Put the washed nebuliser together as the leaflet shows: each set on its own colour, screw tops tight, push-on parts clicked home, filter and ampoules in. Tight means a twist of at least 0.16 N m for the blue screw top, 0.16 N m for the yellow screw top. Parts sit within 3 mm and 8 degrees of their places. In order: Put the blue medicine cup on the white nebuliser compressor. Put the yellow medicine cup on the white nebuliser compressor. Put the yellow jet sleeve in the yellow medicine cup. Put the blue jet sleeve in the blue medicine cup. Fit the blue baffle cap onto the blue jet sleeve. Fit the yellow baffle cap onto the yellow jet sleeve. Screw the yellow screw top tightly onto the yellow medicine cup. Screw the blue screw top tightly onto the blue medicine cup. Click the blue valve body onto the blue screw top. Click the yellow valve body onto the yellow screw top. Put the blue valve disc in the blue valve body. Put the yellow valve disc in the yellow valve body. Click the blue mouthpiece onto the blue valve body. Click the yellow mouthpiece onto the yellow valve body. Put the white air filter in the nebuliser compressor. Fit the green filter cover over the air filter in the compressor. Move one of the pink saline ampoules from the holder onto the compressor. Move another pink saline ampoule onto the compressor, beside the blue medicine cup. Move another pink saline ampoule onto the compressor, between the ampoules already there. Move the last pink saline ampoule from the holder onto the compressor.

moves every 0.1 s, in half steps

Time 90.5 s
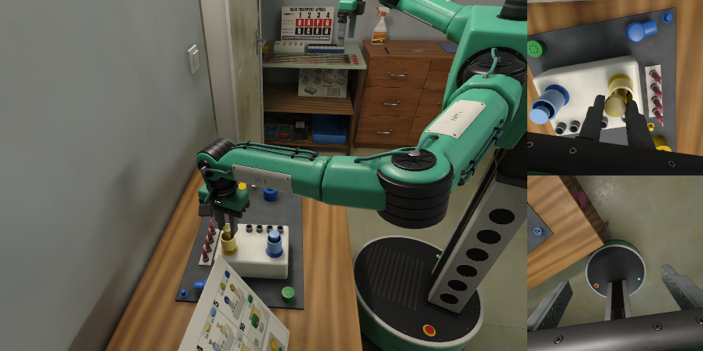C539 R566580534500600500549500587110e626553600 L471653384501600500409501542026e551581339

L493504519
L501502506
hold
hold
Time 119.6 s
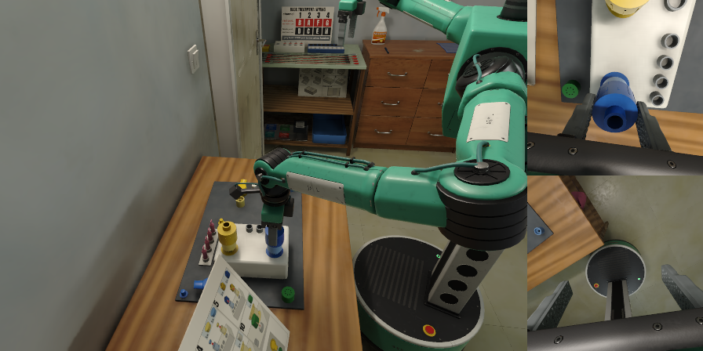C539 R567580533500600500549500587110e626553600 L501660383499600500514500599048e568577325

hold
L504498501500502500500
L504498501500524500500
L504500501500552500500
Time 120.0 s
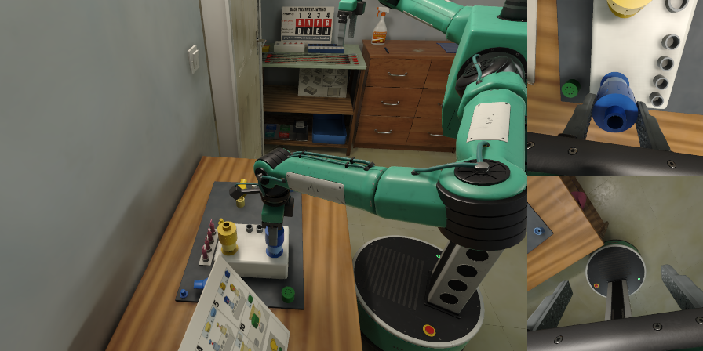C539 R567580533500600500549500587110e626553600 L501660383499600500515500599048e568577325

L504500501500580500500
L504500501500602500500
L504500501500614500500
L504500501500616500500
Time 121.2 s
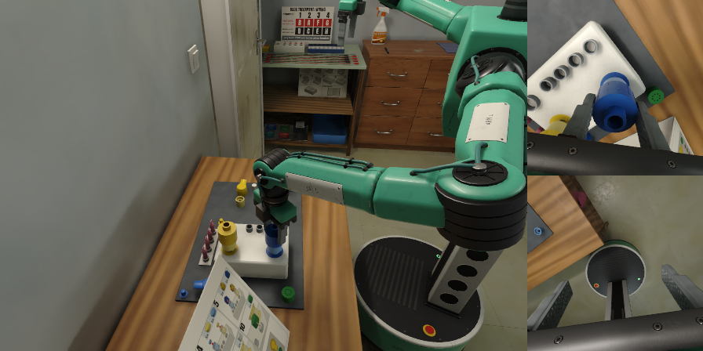C539 R567580533500600500549500587110e626553600 L501660383500600500550499414048e568578325

L502500502502586502500
L502500502502552502500
L502500502502526502500
hold
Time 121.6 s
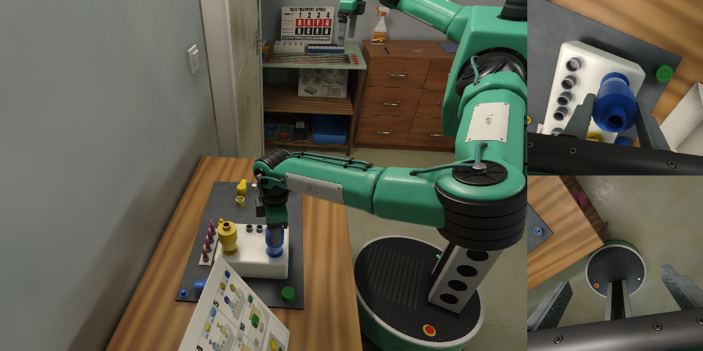C539 R567580533500600500549500587110e626553600 L501660383500600499509499400048e568578325

hold
L502500502502502502514
L502500502502502502509
hold
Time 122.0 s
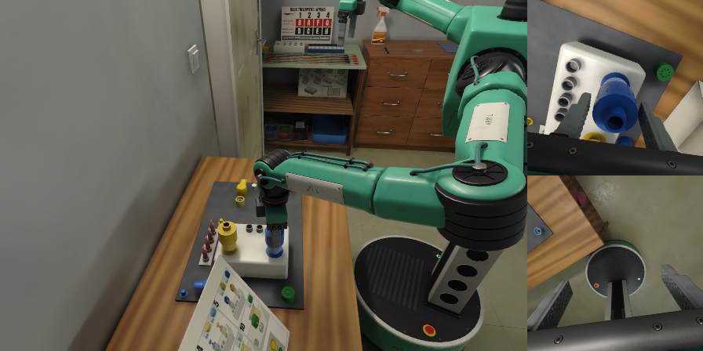C539 R567580533500600500549500587110e626553600 L501661384500600500508500400059e568578325

hold
L504494499
L504470501
L502440502
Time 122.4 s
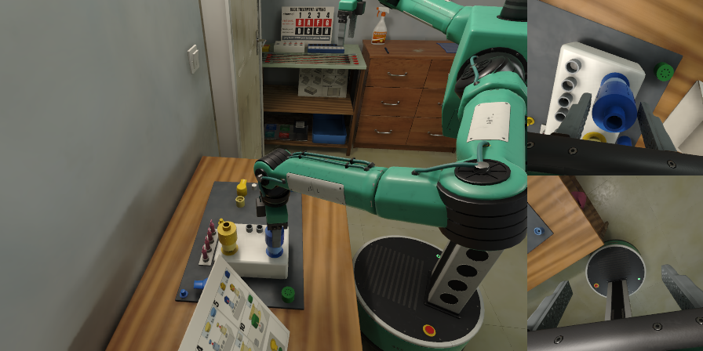C539 R567580533500600500549500587110e626553600 L501660383500600500508500400057e568577325

L504428516500496500500
L509436535500492500500
L516458566500484500500
L521484596500478500494
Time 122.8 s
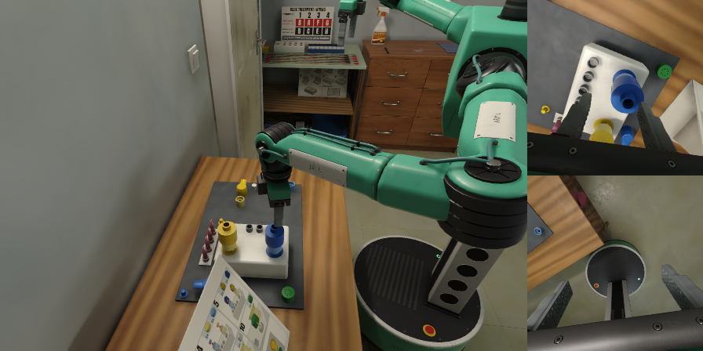C539 R567580533500600500549500587110e626553600 L503646391499600500514501401057e567577325

L525508611500474498500
L526522615500474498493
L525530611500474500500
L525534611500474500496
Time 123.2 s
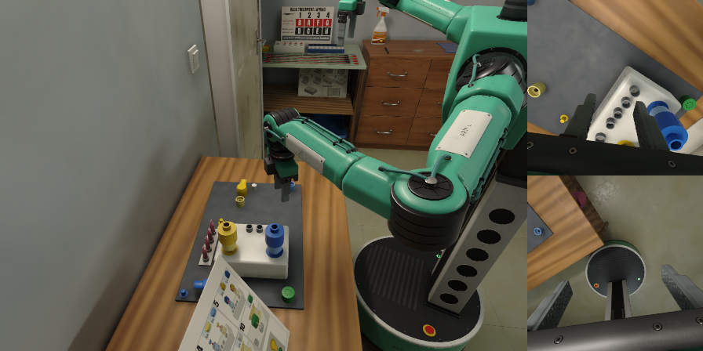C539 R566580533500600500549500587110e626553600 L507650415500600500532500405047e556590335

L527538609500474500500e445568573
L525540609500474500496e449562575
L525542607500476500500
L525546607500476500500
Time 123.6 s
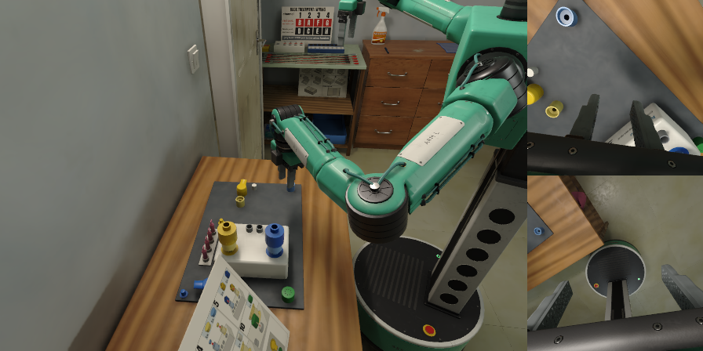C539 R567580533500600500549500587110e626553600 L511658435500600500548500412039e545604351

L524546606500476502500
L524546604500476502500
L523544596500478500500
L521540584500480500500
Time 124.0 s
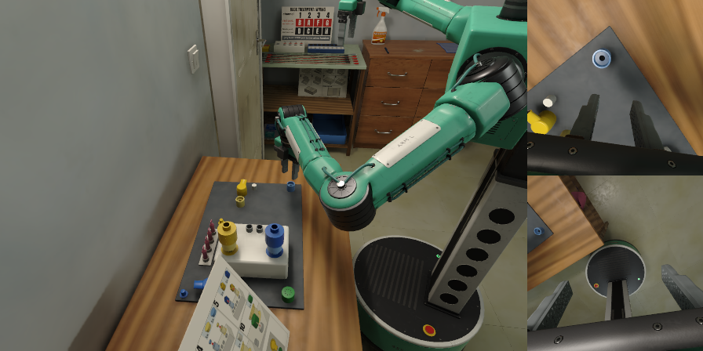C539 R567580533500600500549500587110e626553600 L516669460500600500564500423039e539617370

L516530562500486502500
L510518539502490502500
L507508519
hold
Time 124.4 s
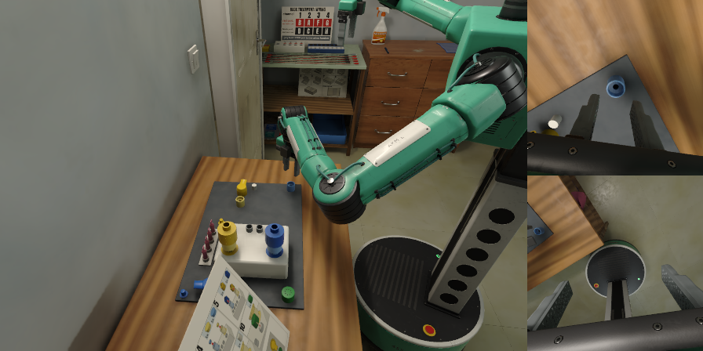C539 R567580534500600500549500587110e626553600 L518675469500600500570501429039e538622378

L502498500500500500500
hold
hold
hold
L502530498
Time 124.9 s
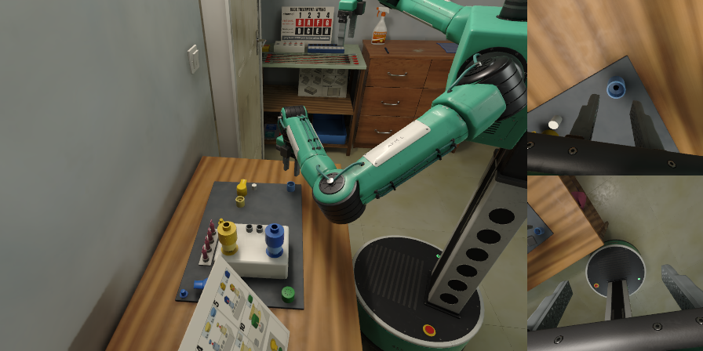C539 R567580534500600500549500587110e626553600 L518675469500600500570500429039e538622379

L501560496
L502566498
L500554500
L502542500
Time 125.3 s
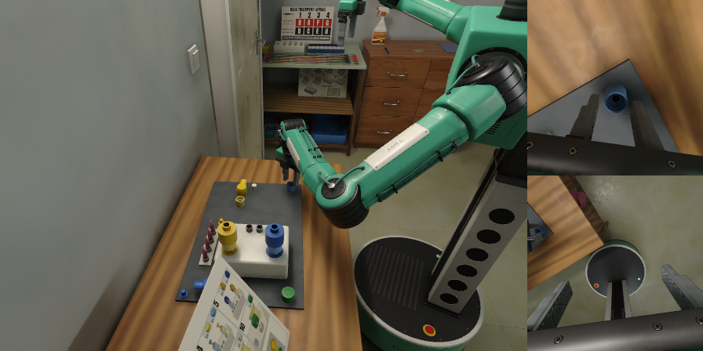C539 R567580533500600500549500587110e626553600 L518687469500600500570500429039e540626379

L504530499
L502518500
L502508502500500500483
hold
